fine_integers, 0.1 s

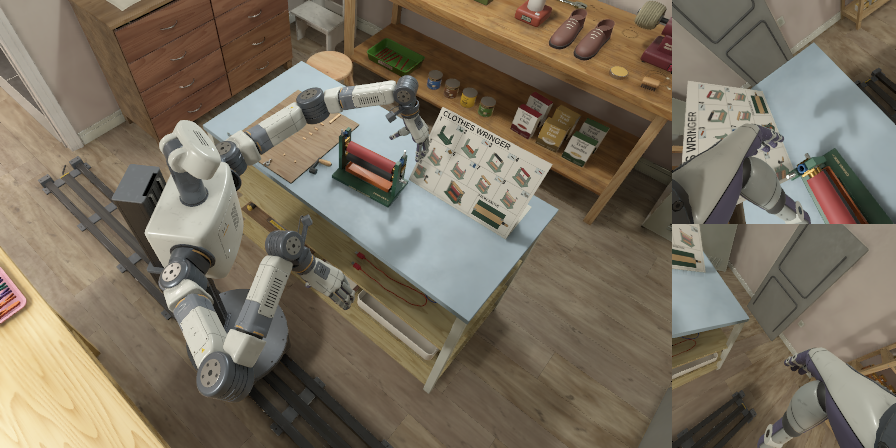R 462 -193 1151, 0 0 -100, 99 -17 0, 96, tips 15 -12 123, 21 106 124, 4 106 125, -13 107 122, -28 104 102. L 636 415 1102, -29 15 -95, -84 43 32, 96, tips 15 12 123, 22 -105 124, 4 -105 126, -13 -104 122, -29 -101 104. Base. Camera 567 -786 2293, -8 58 -81, 99 14 0
46165,-19277,115115,-24024,-20210,6,9600,1495,-1203,12306,2111,10564,12424,395,10632,12533,-1254,10668,12163,-2813,10436,10223,63644,41513,110187,15330,-25125,-4144,9600,1495,1227,12297,2157,-10538,12433,373,-10535,12558,-1276,-10387,12236,-2884,-10067,10430,0,0,0

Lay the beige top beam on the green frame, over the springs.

46184,-19256,115142,-24023,-20211,7,9600,1492,-1200,12307,2112,10562,12425,393,10631,12533,-1256,10666,12164,-2814,10435,10224,63642,41517,110191,15333,-25126,-4143,9600,1504,1171,12273,2149,-10533,12435,364,-10588,12546,-1224,-10643,12185,-2758,-10449,10215,8,-5,-1
